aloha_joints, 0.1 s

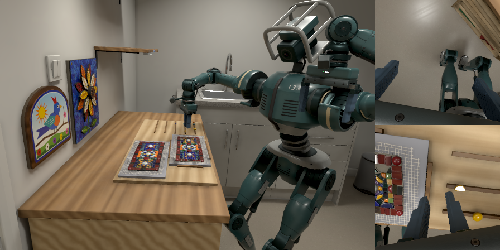R joints 58 98 -62 128 -88 85 43, 298 -399 69, 0 1 -100, -20 -98 0, 24. L joints 130 65 -91 113 -58 115 -125, 329 292 307, 0 0 -100, 0 -100 0, 110. Torso joints 337. Base. Camera 995 629 449, -54 -79 -29, -84 55 5
[2.274, 1.137, -1.580, 1.975, -1.013, 2.011, -2.177, 1.00, 1.014, 1.712, -1.077, 2.239, -1.542, 1.479, 0.748, 0.22, 0.337, 0.000, 0.000, 0.000]

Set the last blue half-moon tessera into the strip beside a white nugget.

[2.274, 1.137, -1.580, 1.975, -1.014, 2.011, -2.177, 1.00, 1.040, 1.816, -1.141, 2.168, -1.511, 1.428, 1.041, 0.22, 0.337, 0.000, 0.000, 0.000]
